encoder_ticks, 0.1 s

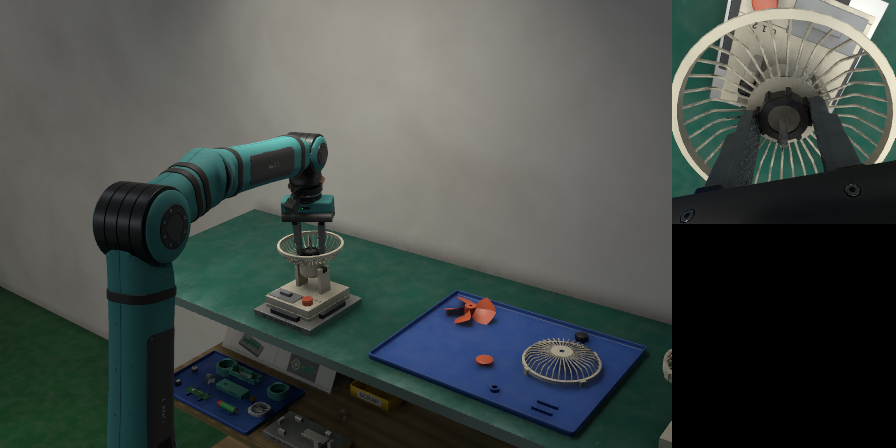R joints -27 8 92 0 80 -17, 657 311 145, 0 -1 -100, -69 73 0, 40. Camera -291 -1006 863, 57 73 -38, 78 -63 -5
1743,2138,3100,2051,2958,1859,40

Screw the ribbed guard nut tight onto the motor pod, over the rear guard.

1743,2136,3103,2051,2952,2268,28
